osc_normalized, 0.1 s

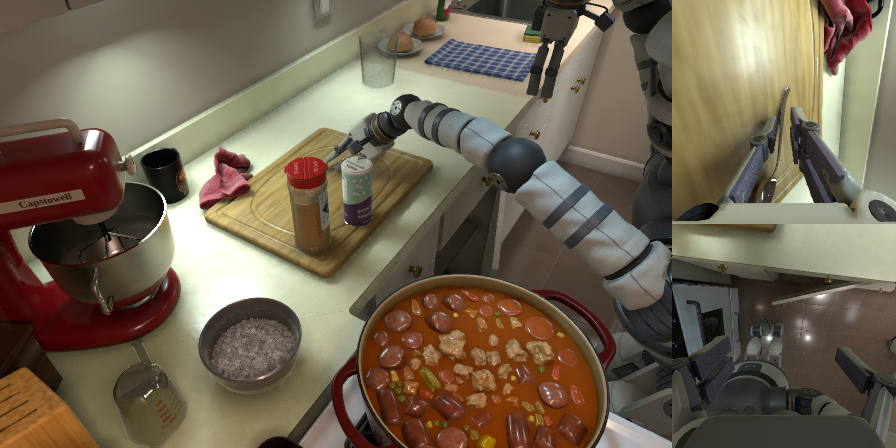R 311 -139 248, 0 0 -100, 0 -100 0, 120. L 699 22 52, 72 -1 -69, 69 -14 71, 16. Camera 194 865 687, 40 -65 -64, -87 -49 -5

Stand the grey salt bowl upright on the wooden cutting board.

[0.000, 0.000, 0.000, 0.000, 0.000, 0.000, -1.00, -0.013, -0.007, 0.048, -0.016, -0.013, 0.000, 0.73]
